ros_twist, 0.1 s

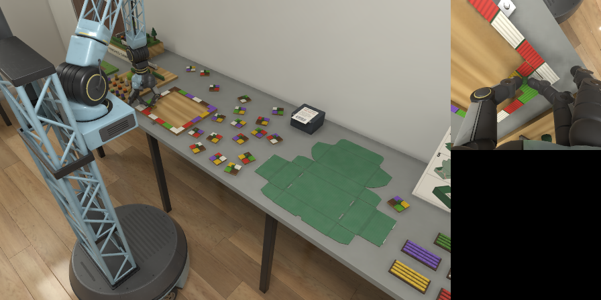R 438 261 39, 0 -1 -100, -72 69 0, 9, tips 0 -19 175, 30 95 176, 0 13 176, -30 94 176. Base. Camera -286 -1078 999, 51 54 -66, 71 -70 -2

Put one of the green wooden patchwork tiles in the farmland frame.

twist: {linear: {x: -0.004, y: 0.002, z: -0.001}, angular: {x: 0.00, y: 0.00, z: 0.00}}
gripper: {position: 0.000}
thumb: {thumb_x: 0.000, thumb_y: 0.000, thumb_z: 0.000}
index: {index_x: 0.000, index_y: 0.000, index_z: 0.000}
middle: {middle_x: 0.000, middle_y: 0.000, middle_z: 0.000}
ring: {ring_x: 0.000, ring_y: 0.000, ring_z: 0.000}
cmd_vel: {linear: {x: 0.000, y: 0.000}, angular: {z: 0.00}}
